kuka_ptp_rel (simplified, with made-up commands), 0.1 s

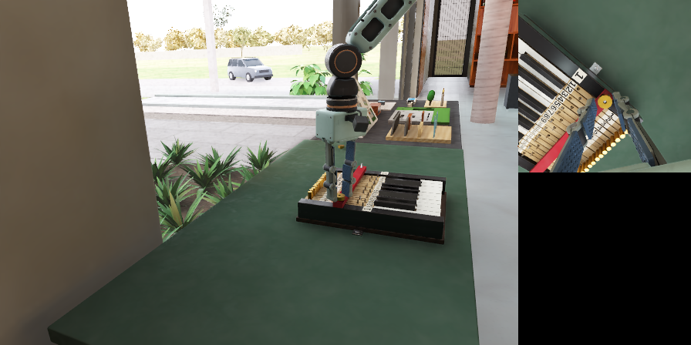R joints 36 49 37 103 -43 42 -122, 520 -74 79, 1 0 -100, 55 83 0, 32. Torso joints 445. Base. Camera 319 727 405, 42 -85 -32, -90 -43 -5

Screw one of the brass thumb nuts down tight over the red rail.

PTP_REL {A1 -0.28, A2 -0.08, A3 -0.07, A4 0.00, A5 -0.20, A6 0.25, A7 -0.38}
